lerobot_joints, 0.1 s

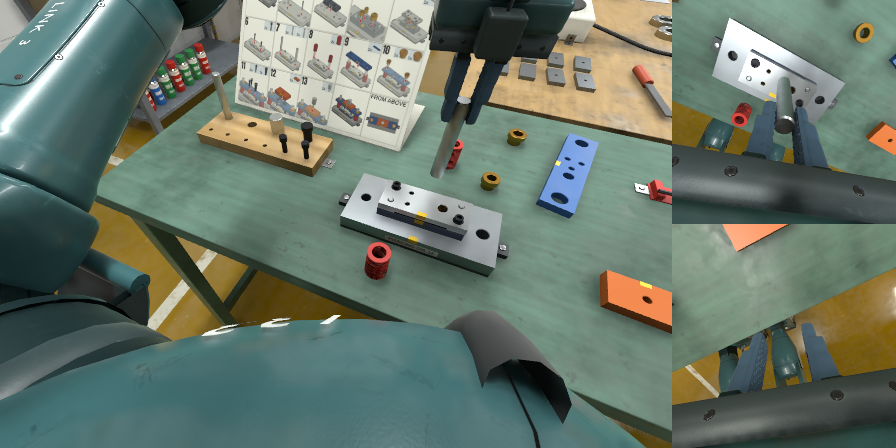R joints 101 72 -81 134 -74 102 -103, 309 -266 146, 0 0 -100, -23 -97 0, 36. L joints 105 16 -83 83 -77 103 -96, 463 30 204, 0 1 -100, 25 -97 -1, 18. Torso joints 339. Base. Head 24 52. Camera 98 31 410, 56 25 -79, 41 -91 0
{"right_j1.pos": 100.9, "right_j2.pos": 72.4, "right_j3.pos": -80.8, "right_j4.pos": 133.8, "right_j5.pos": -74.1, "right_j6.pos": 101.7, "right_j7.pos": -103.2, "right_grip.pos": 32, "left_j1.pos": 105.1, "left_j2.pos": 16.0, "left_j3.pos": -83.5, "left_j4.pos": 83.4, "left_j5.pos": -76.9, "left_j6.pos": 102.6, "left_j7.pos": -95.7, "left_grip.pos": 16, "t1.pos": 338.9, "forward.pos": 0.0, "left.pos": 0.0, "turn_left.pos": 0.0, "pan.pos": 24.0, "tilt.pos": 52.1}

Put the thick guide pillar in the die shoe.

{"right_j1.pos": 100.9, "right_j2.pos": 72.5, "right_j3.pos": -80.8, "right_j4.pos": 133.8, "right_j5.pos": -74.1, "right_j6.pos": 101.6, "right_j7.pos": -103.2, "right_grip.pos": 32, "left_j1.pos": 104.8, "left_j2.pos": 8.5, "left_j3.pos": -83.6, "left_j4.pos": 79.6, "left_j5.pos": -77.2, "left_j6.pos": 101.3, "left_j7.pos": -92.2, "left_grip.pos": 0, "t1.pos": 338.9, "forward.pos": 0.0, "left.pos": 0.0, "turn_left.pos": 0.0, "pan.pos": 24.1, "tilt.pos": 52.1}
